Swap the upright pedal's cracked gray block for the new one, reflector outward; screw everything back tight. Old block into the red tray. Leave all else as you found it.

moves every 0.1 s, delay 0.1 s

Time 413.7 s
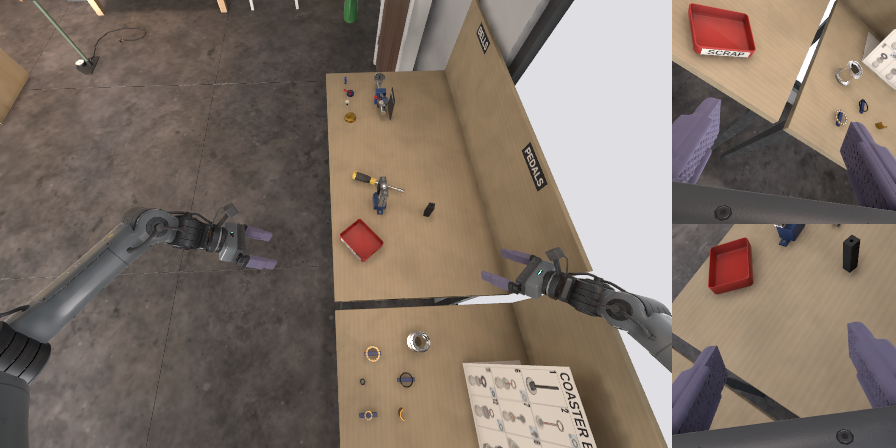C566 R613692306443564552573510567094e644598210 L457679309580559501529462412094e379608242

hold
B500499502
B498498509
B497496517
B495493526
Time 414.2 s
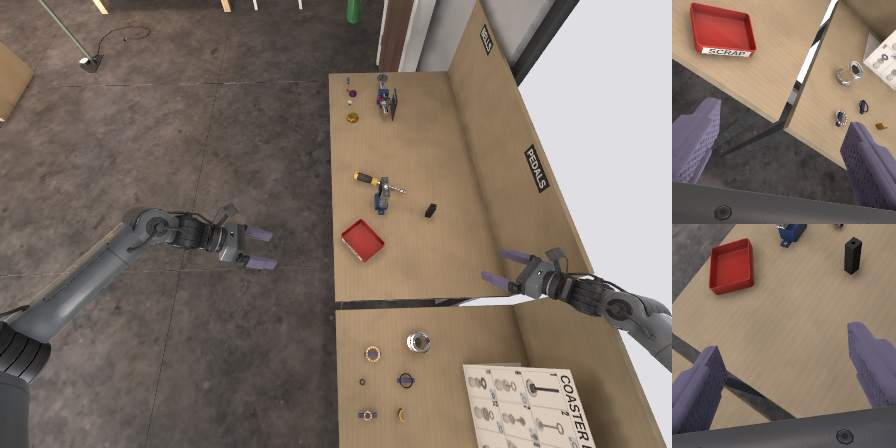C566 R612692307443564552573510568094e644598210 L456679308580559502530462412094e379608242

B494491534
B492489542
B491487549
B490485555
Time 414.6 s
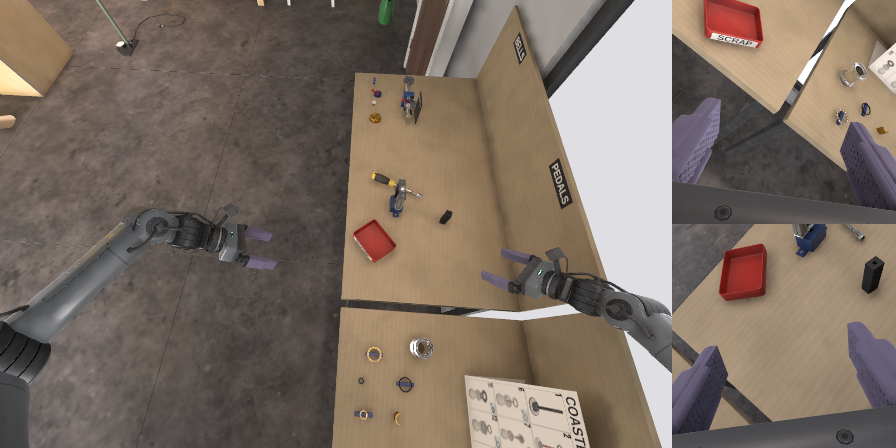C566 R609689307443564551573510568094e641595209 L453676308580559502530462413094e377606243

B489484561
B489483567
B488481571
B487480574
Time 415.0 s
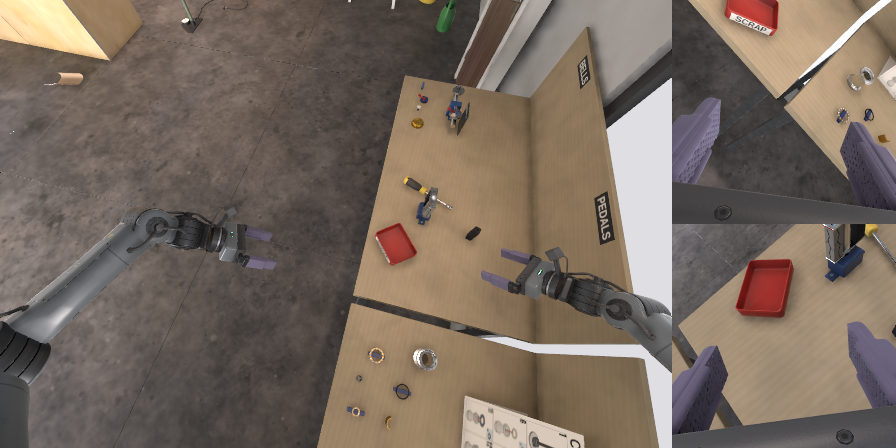C566 R616691309442564551572511568094e648597210 L460679309580560502531462413094e384608245

B486479577
B486479579
B487479580
B487479580
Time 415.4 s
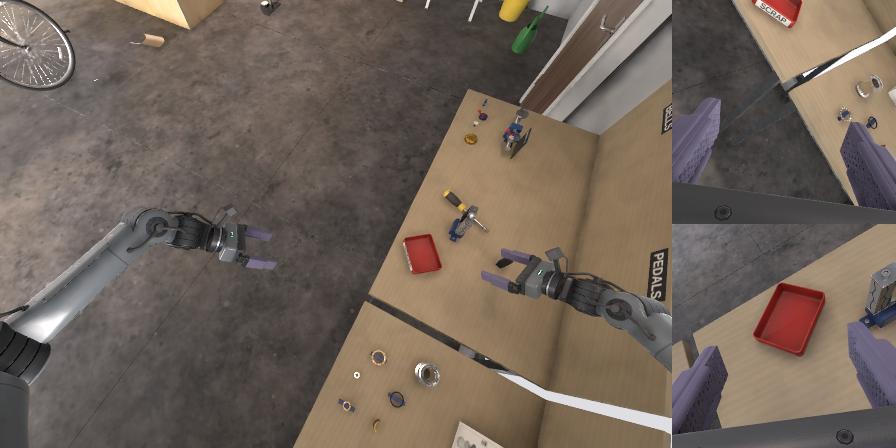C566 R611693308442564551572511568094e644599209 L456681307580559503531462413094e379610244

B487479580
B487479577
B487480574
B487481571
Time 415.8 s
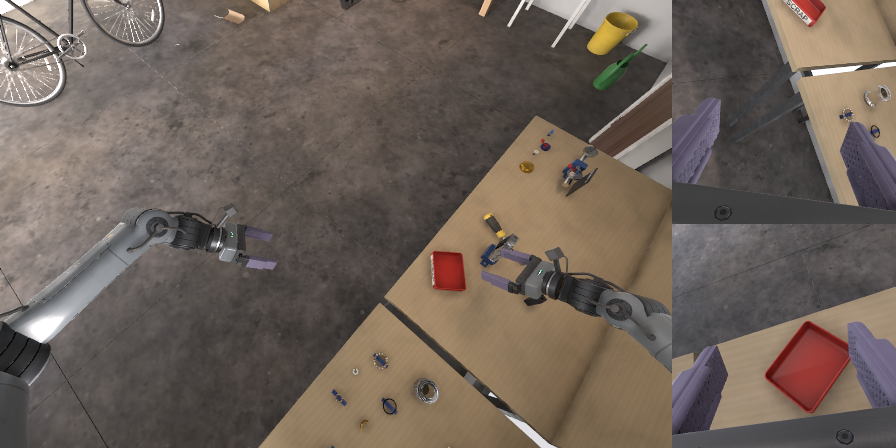C567 R610689300443564551573511568094e642596201 L454677301580559502530462413094e377606237

B488482566
B489484561
B491486555
B492488548
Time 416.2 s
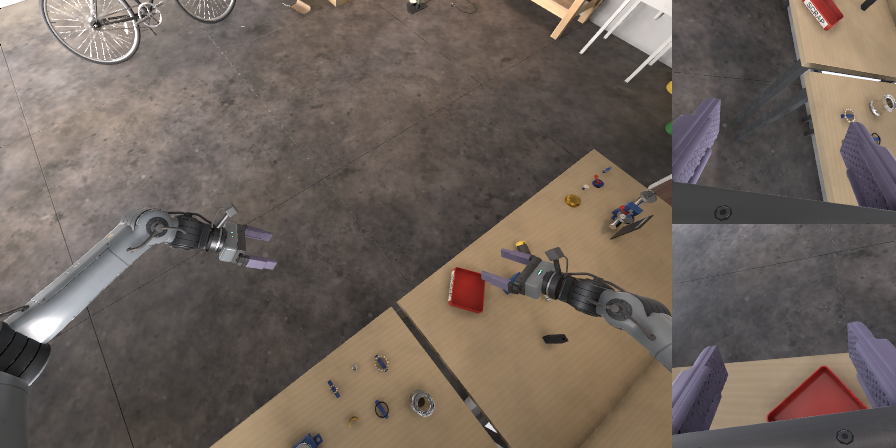C567 R609689303443564552573510567094e640595205 L453677306580559501529462412094e376606242

B493489541
B494491533
B495493525
B497496517
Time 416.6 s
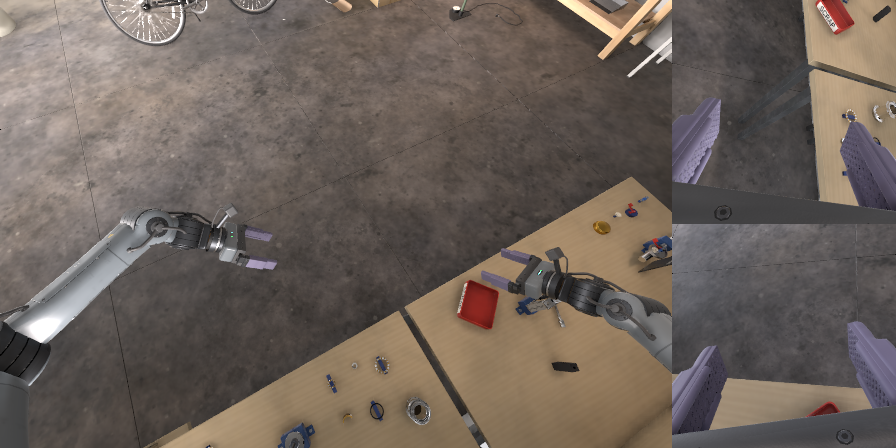C567 R611693302444564553574510567094e641599205 L455680306580559501529462412094e377609240

B498498509
hold
hold
hold
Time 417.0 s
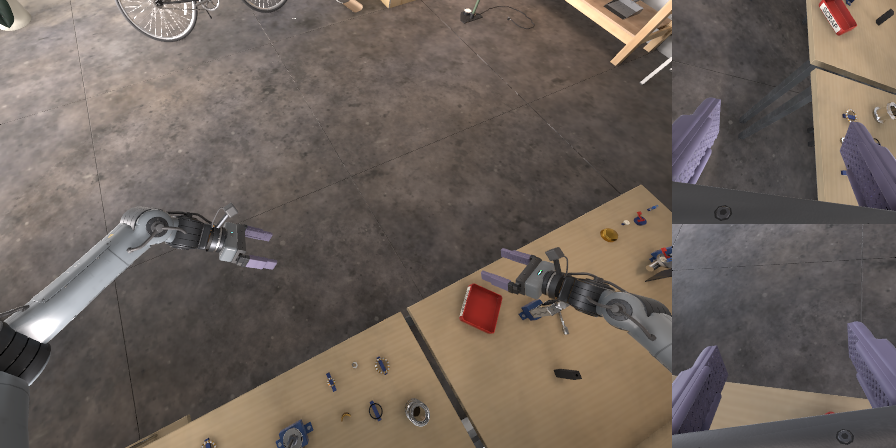C566 R610692308444564553574511566094e640598212 L454679312580559500528462412094e376609246

hold
hold
R504500499487516508500
R508500497474531517500
R510500496471537520500
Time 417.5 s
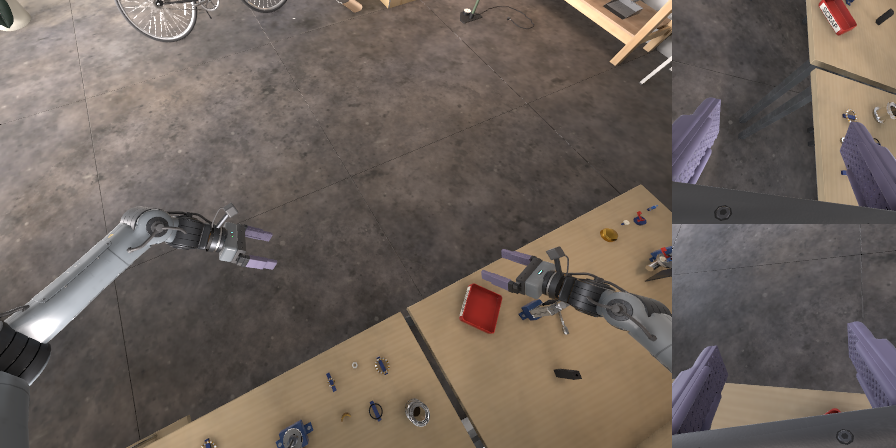C566 R611692308446565553580519557094e640598211 L454679312580559500528462412094e376609246

R511500496472538519500
R511501495473540519500e495510487
R513501495475541519500e493513486
R514500494476541519500e492513487
